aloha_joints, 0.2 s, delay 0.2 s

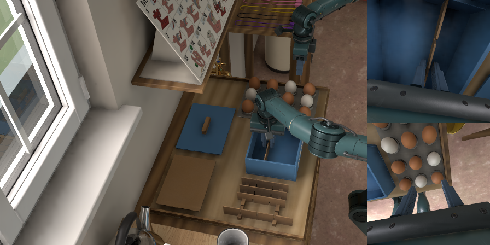R joints 121 74 -114 116 -80 91 -129, 384 -341 170, 0 0 -100, -18 -98 0, 53. L joints 95 -11 -115 56 -69 72 -39, 498 -91 45, -1 0 -100, 98 -19 -1, 14. Torso joints 397. Base. Camera 513 1111 1428, 15 -68 -72, -99 -10 -11
[1.663, -0.185, -2.014, 0.980, -1.211, 1.252, -0.682, 0.13, 2.108, 1.291, -1.993, 2.032, -1.404, 1.592, -2.245, 0.49, 0.397, 0.000, 0.000, 0.000]

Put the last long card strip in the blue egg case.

[1.761, -0.133, -1.953, 1.041, -1.179, 1.332, -0.730, 0.20, 2.108, 1.290, -1.993, 2.032, -1.404, 1.592, -2.244, 0.49, 0.397, 0.000, 0.000, 0.000]
